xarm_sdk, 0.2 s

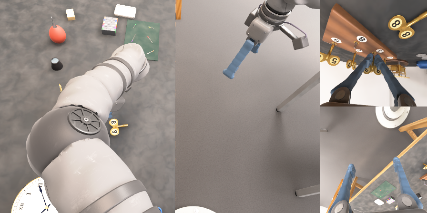R 563 -162 189, 0 0 -100, -41 91 0, 124. L 580 329 47, -19 68 -71, -96 -27 0, 5. Camera 275 297 702, 39 -29 -87, -40 -91 13
right.set_servo_cartesian([562.6, -162.4, 189.4, 180.0, 0.0, -155.5])
right.set_gripper_position(850)
left.set_servo_cartesian([579.6, 328.7, 46.9, -180.0, 44.6, -74.5])
left.set_gripper_position(35)

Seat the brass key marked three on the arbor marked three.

right.set_servo_cartesian([562.6, -162.3, 189.5, 180.0, 0.0, -155.5])
left.set_servo_cartesian([578.4, 328.8, 42.9, -180.0, 44.6, -73.0])
left.set_gripper_position(0)
